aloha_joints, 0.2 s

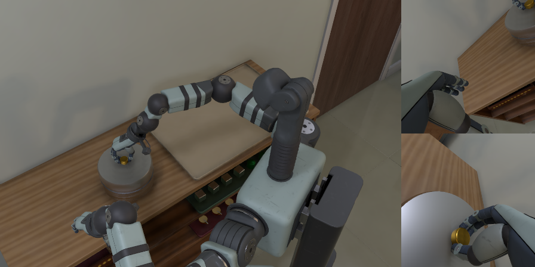R joints 97 12 90 74 60 12 -62, 594 32 123, 0 0 -100, 85 53 0, 22, tips 14 22 104, 21 57 106, 5 56 105, -9 36 47. L joints 165 76 47 124 79 -5 -49, 422 351 240, -1 0 -100, -100 6 1, 81, tips 13 10 103, 18 -89 104, 3 -89 105, -11 -90 102. Torso joints 730. Base. Camera -144 723 1310, 36 -58 -73, -85 -53 0
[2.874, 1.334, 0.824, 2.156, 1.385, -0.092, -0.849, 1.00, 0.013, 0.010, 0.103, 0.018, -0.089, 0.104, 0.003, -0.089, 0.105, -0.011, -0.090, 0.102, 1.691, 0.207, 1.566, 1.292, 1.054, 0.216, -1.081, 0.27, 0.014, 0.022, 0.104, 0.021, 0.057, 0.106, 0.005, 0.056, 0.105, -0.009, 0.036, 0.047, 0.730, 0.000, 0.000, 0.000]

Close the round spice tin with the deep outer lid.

[2.875, 1.335, 0.824, 2.156, 1.386, -0.092, -0.850, 1.00, 0.013, 0.010, 0.103, 0.018, -0.089, 0.104, 0.003, -0.089, 0.105, -0.011, -0.090, 0.102, 1.673, 0.211, 1.551, 1.298, 1.030, 0.228, -1.085, 0.08, 0.016, 0.044, 0.097, 0.019, 0.045, 0.102, 0.005, 0.046, 0.101, -0.009, 0.036, 0.047, 0.730, 0.000, 0.000, 0.000]
